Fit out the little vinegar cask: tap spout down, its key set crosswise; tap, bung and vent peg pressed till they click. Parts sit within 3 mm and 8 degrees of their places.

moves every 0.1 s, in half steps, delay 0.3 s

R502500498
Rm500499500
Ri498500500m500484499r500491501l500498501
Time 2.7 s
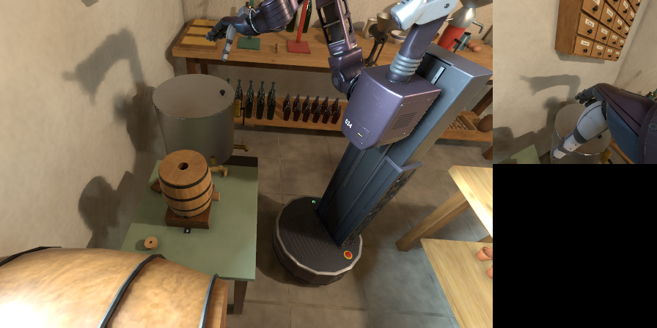C548 R481573428444582491451476584080t513490603i518589604m503590605r489590602l476588586e558534465

R502498498i496500500m500463488r500464495l502480506
Ri496500500m501453468r502446473l505455497
Ri497500500m502465463r502457456l506449473
Rl503468461
Rm501496489r501497482l501490471
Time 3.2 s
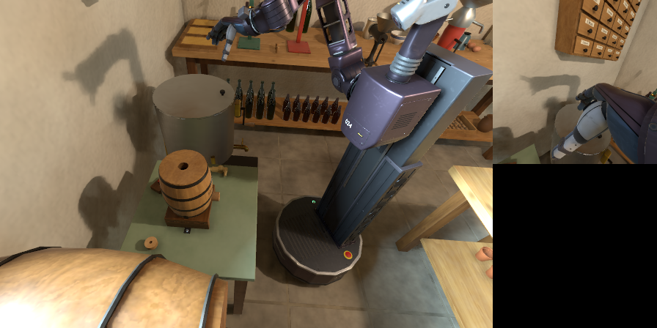C548 R481573428444582491451476584068t513490603i514589604m504552592r490553596l478565591e558534466

Rm500499495l501500488
Rt500501500i500499500m500500496r500501496l501500495
R500514492496500494500t500512501i500489501r500501496
R498538484488498484500t500514501i500485501
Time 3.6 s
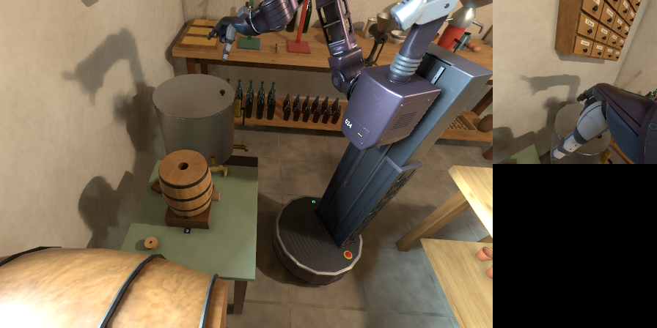C548 R481573428444582491451476584060t513489603i513589604m505536566r492533559l482532554e558534466

R494568474478496472500t500514501i500485501
R490594466468494462500t500512500i500487500
R492606460460494456500t500507500i500493500m500500499
R498610458454496454500t501524496i502477496m500500498r500500498l500500498e444554520
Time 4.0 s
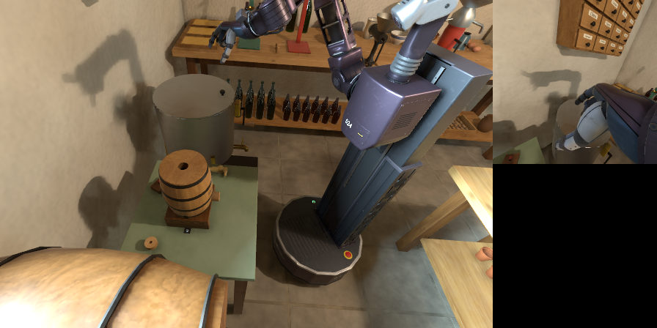C548 R481580425452586484448487585040t513503605i513574605m505536563r492534556l482532550e554536466

R504602462450498456500t500504500i500498500m500501500r499500500l500501500e450556526
R510594464448502458500t501517497i501484497m500500499r500500499l500501499e450572540
R512584468446504462500t499492501i498509501m500500501r500500501l500500501e452586554
R514576472444508466500i499508501e458596560
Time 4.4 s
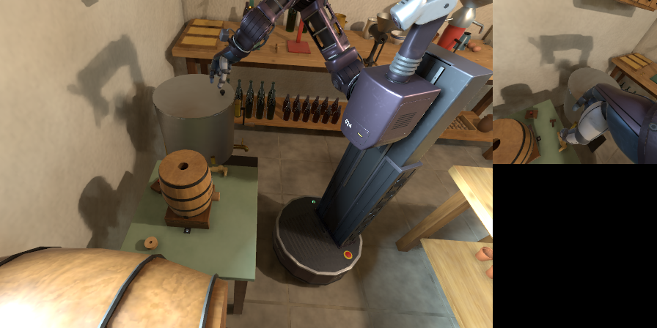C548 R480598418476589461447522582015t513519604i514557604m505536561r492534555l482532549e546544468

R514568476442510468500e468600562
R516560480442514470500e482598562
R516554484440516470500e494586558
R516548486440518472500e502576552
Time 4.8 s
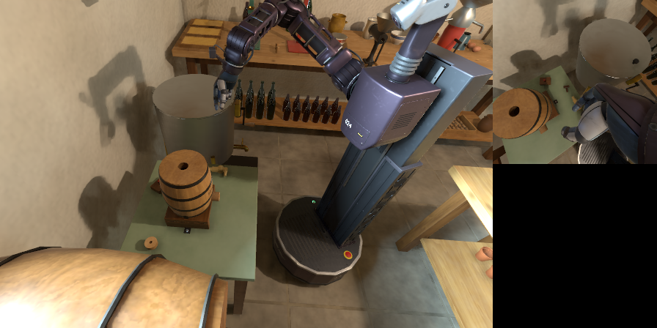C548 R483616410496569428463566566024t512514604i513565605m505537562r492534555l482533550e535564479

R514542488442520474500
R512538490442522476500
R510534492444524474500
R510534494444524474500
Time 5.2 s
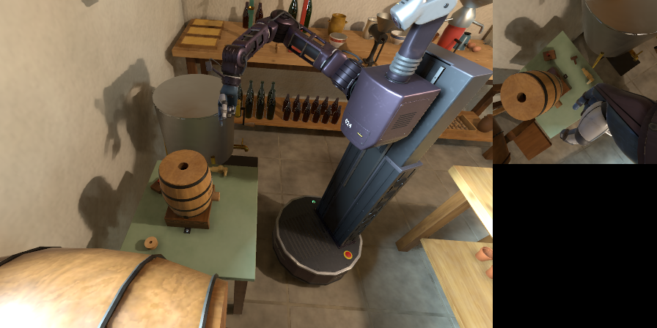C548 R486625406497537407486592537026t512513604i513566605m505537562r492534555l482533550e534579489

R508532496446526474500
R508532498446530472500
R506532500448532470500
R506534502452532468500
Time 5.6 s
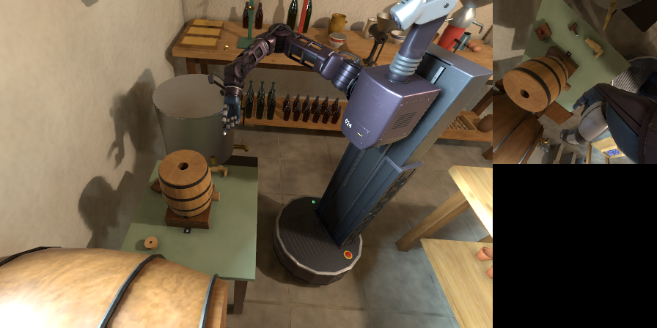C548 R487630405486506401504600506026t512513604i513566605m505537562r492534555l482533550e536589495

R502536504456534464500
R502538504458534462500
R504542506462536460500
R504544508464536458500
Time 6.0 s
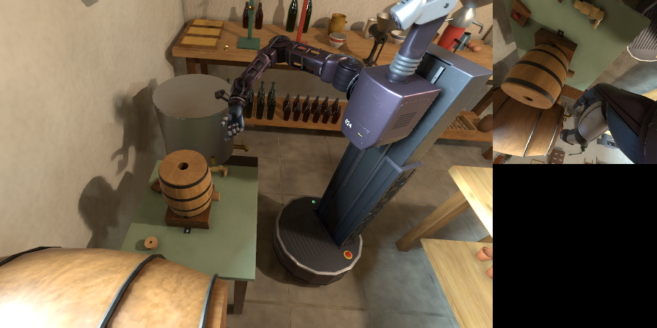C548 R487636406463479409522593470026t512513604i513566605m505537562r492534555l482533550e540601500

R504548510468538454500
R504552508472538452500
R502556510476538452500
R502560510480538450500
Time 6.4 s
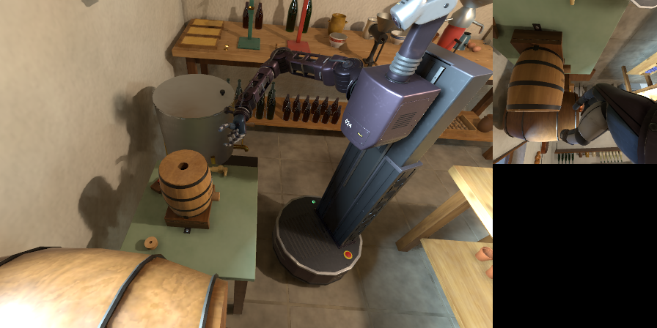C548 R486645408433473431536570438026t512513604i513566605m505537562r492534555l482533550e545617502

R502562514484538448500
R500564514486538448500
R498566514488536446500
R496568516490536446500
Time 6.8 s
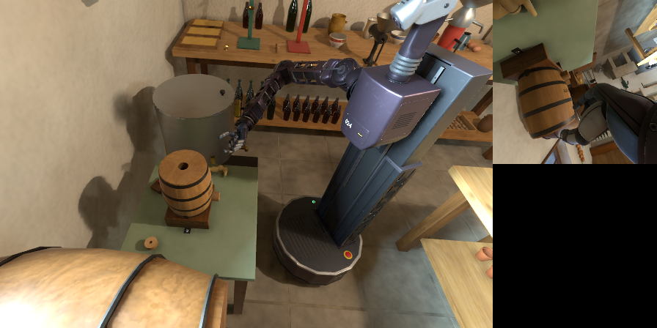C548 R485655411413489451537550422026t512513604i513566605m505537562r492534555l482533550e550627502

R496566518492536444500e510534484
R494568518494536444500e506532482
R492564518494534444500e496522480
R488562518494534444500
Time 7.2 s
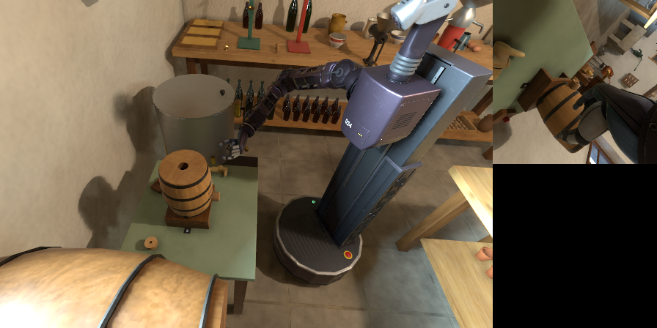C548 R484670415406520474531531410026t512513604i513566605m505537562r492534555l482533550e554636500

R486558520492532442500
R486556520490530442500
R486550520488528442500
R488544520488524444500
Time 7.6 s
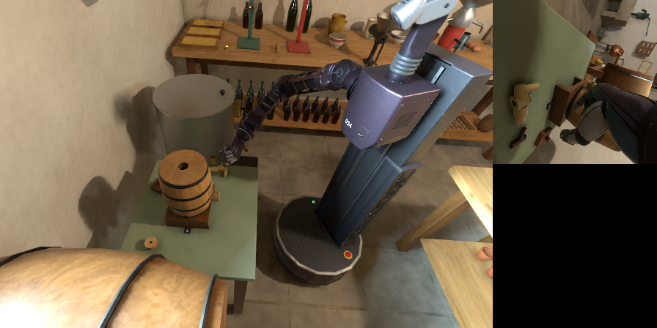C548 R482685420419558495517515403026t512513604i513566605m505537562r492534555l482533550e553641495

R490532516488520454500
R492522512490514466500
R496512506494508480500
hold
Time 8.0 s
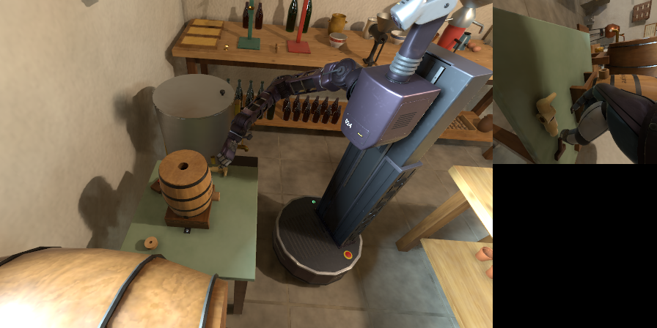C548 R480694424442582501505504400026t512513604i513566605m505537562r492534555l482533550e548640492

R502500498500502498500
hold
hold
hold
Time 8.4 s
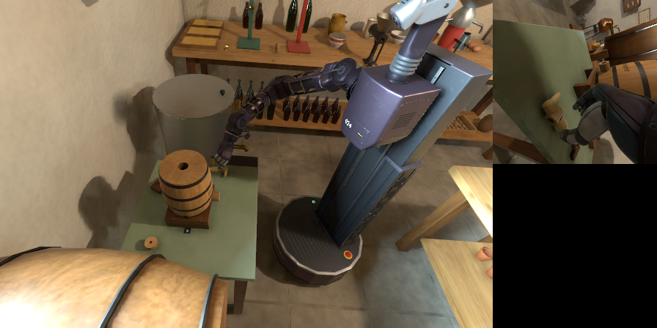C548 R480697425453588500500500400026t512513604i513566605m505537562r492534555l482533550e546639490

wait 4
R494516496
R486534496500502500500
R482538496
R486532498t500505500i500495500
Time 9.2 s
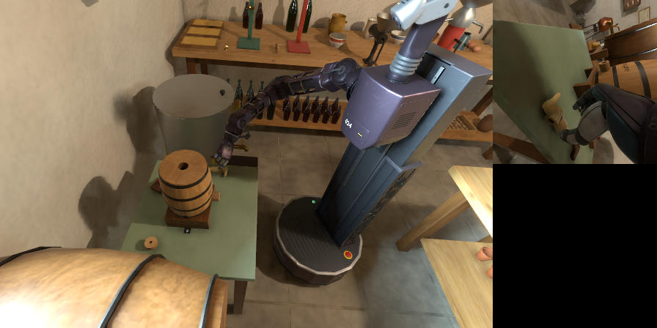C548 R480697425453588501499500400026t512513604i513566605m505537562r492534555l482533550e546639490

R490526498500502502500
R492522498t500505500i500495500
R494514498t500504500i500495500
Rt500504500i500494500
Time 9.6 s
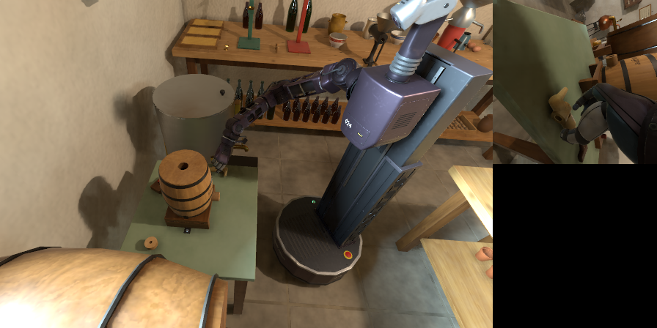C548 R477704425453588501498500400022t512515604i513563605m505537562r492534555l482533550e545643486

Rt500504500i500494500
Rt500504500i500494500
Rt500504500i500494500
Rt501504499i501494498
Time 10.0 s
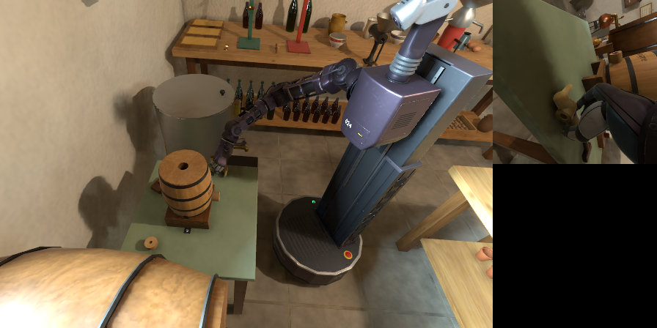C548 R475707425453588501498500400013t512520604i513556606m505537562r492534555l482533550e545644484

Rt501512497i502488496m500500498r500500498l500500498
R502490500t502519494i503482493m500500497l501500498
R504472502502500500500t502520494i503482493r500500497
R518460510506498498500t502520494i503481493m500500497l501500498
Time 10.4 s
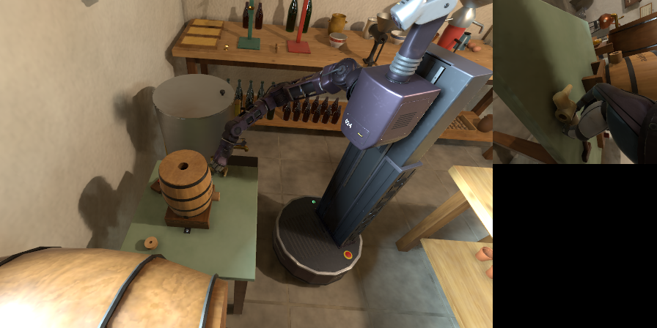C548 R475707425452588501498500400012t513521605i513554606m505537562r492534555l482533550e545644484

R542460522510498494500r500500498
R570464540516496490500m500500497r500500498l500500498
R590468555518494486500r500500498l500500498
R600474565518490484500
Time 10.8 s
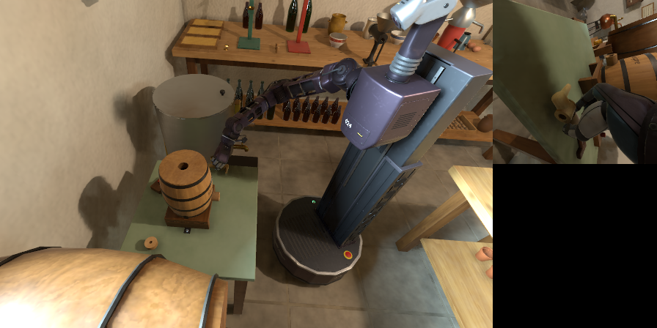C548 R479701427454589504498504400010t513522604i513553605m505537558r492534552l483533547e546640489

R604484569518486480500m500500498r500500498l500501498
R606488573516486480500
R606490573514488480500
R604490573512490484500m500500498r500501498l500501499
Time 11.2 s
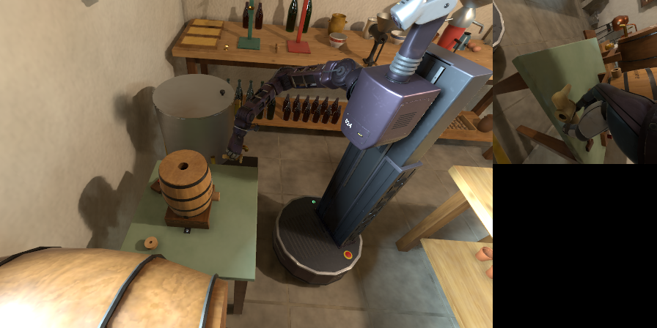C548 R494696437460591512504514401010t513522604i513553605m505537556r492533550l482533545e551633499

R604492573512490488500
R594492565508492490500
R576494552
R550498534
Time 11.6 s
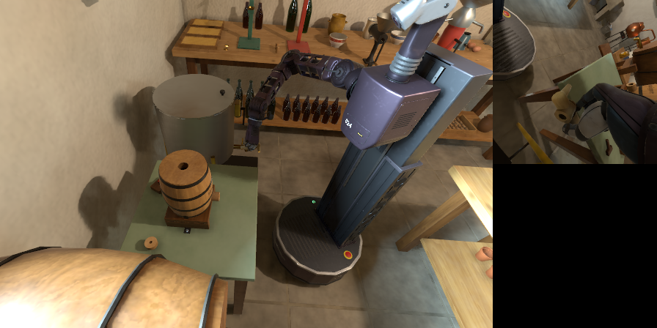C548 R515694452469594518513523404010t513522604i513553605m505537554r492534548l482534544e558619511

R524500516m500501499r499501499l500501499
hold
hold
hold
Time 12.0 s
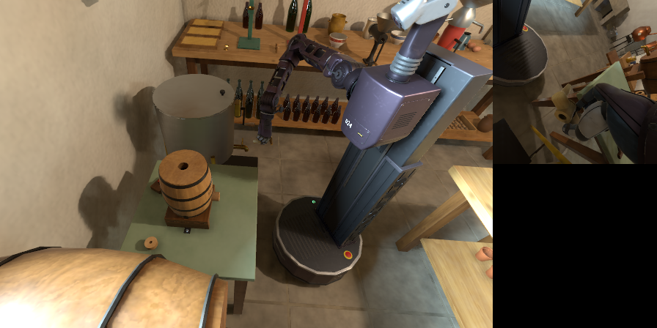C548 R528693462472594519517525405010t513522604i513553605m505537553r492534548l482535543e564605516

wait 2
B501501504
B503503512
B505505521
B506507529
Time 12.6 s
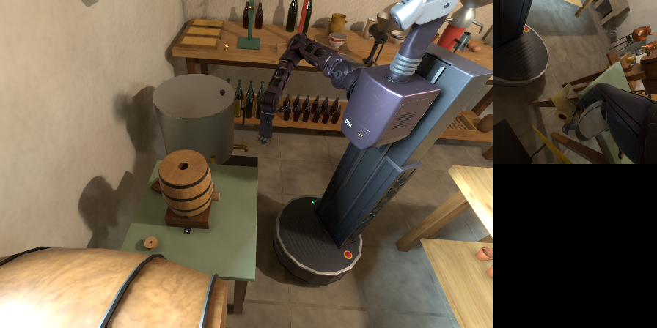C548 R528693462472594519517524405011t513522604i513553605m505538552r491535547l482535543e564604516

B508510537
B510512545
B512514552
B513516560
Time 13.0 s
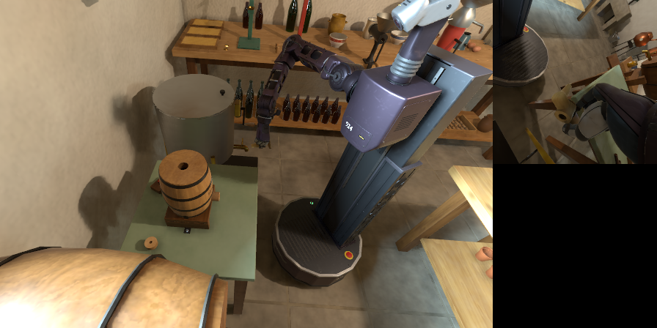C548 R524693452471594517523524406011t513522604i513553605m505538552r491535547l482535543e557604510

B514517565
B515518570
B517520576
B517521579
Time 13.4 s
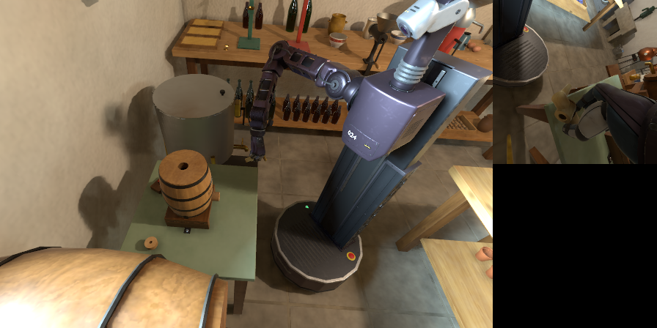C548 R516693424468594512540524412011t513522604i513553605m505538552r491535547l482535543e537604486

B518522582
B518523584
B518524586
B518523586
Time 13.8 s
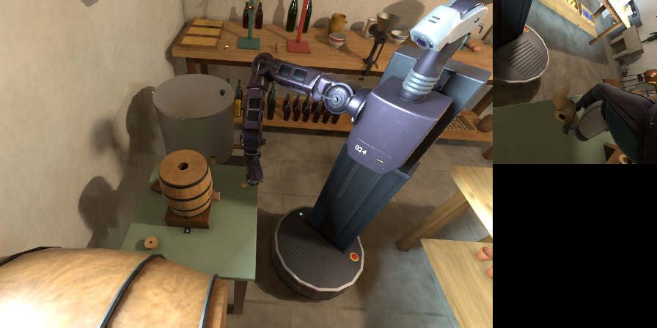C548 R513693393467594505557524421011t513522604i513553605m505538552r491535547l482535543e523604462

B518523586
B518522584
B518522582
B517521578
